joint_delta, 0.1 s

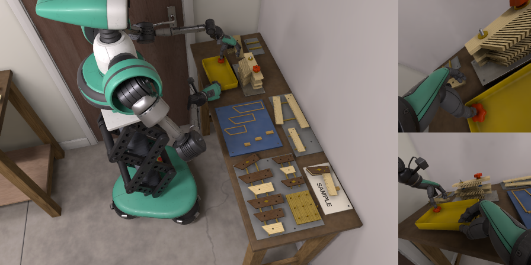R joints 30 33 -80 100 135 39 -29, 432 61 881, 32 78 -54, 95 -26 20, 0, tips 15 40 124, 24 53 125, 6 51 125, -10 43 56, -22 42 51. L joints 38 29 -35 74 34 -57 14, 610 217 890, -1 -1 -100, -99 16 0, 76, tips 15 -1 124, 23 -92 126, 7 -92 125, -10 -40 66, -22 -39 60. Torso joints 363. Base. Camera -41 -978 2033, 20 55 -81, 92 -40 -4

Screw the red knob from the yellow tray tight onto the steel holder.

R499500501500498499502500t504532484i494479488m498483488r500500500l501499501 L499500500501500501500501t500501501i500500500m500500500r500500501l501500501 B500500500
